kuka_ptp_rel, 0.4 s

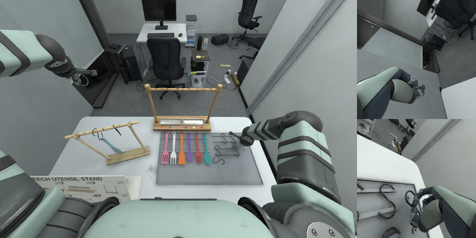R joints 91 35 17 84 29 29 19, 471 -437 42, 0 0 -100, 60 -80 0, 0, tips 14 33 90, 20 44 91, 6 38 53, -8 35 48. L joints 153 25 5 94 44 -3 -19, 563 452 464, 2 31 -95, -87 -47 -17, 0, tips 12 -35 104, 20 -41 105, 5 -41 105, -9 -34 51. Torso joints 835. Base. Head 0 55. Camera 127 0 807, 57 0 -82, 0 -100 0

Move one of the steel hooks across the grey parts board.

R: PTP_REL {A1 -0.64, A2 -2.53, A3 3.54, A4 10.45, A5 8.22, A6 8.90, A7 8.95}
L: PTP_REL {A1 0.04, A2 -0.05, A3 0.01, A4 -0.09, A5 0.03, A6 -0.13, A7 -0.05}
L: SET_thumb({thumb_x -0.9, thumb_y -1.8, thumb_z -0.2})
SET_torso({t1 -0.8})
